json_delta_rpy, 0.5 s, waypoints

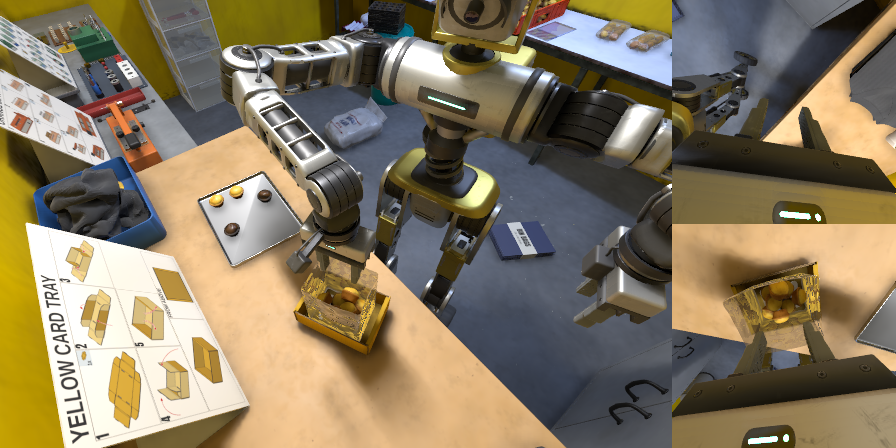R 438 -12 171, 0 0 -100, 18 -98 0, 52. L 287 342 211, 0 0 -100, 99 16 0, 44. Base. Camera 669 180 689, -47 -40 -79, -60 80 -4

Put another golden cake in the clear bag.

{"right": {"position": {"x": -22.3, "y": -109.5, "z": 9.6}, "rotation": {"roll": -0.2, "pitch": 0.3, "yaw": 1.5}}, "left": {"position": {"x": 0.0, "y": -0.7, "z": 0.3}}}
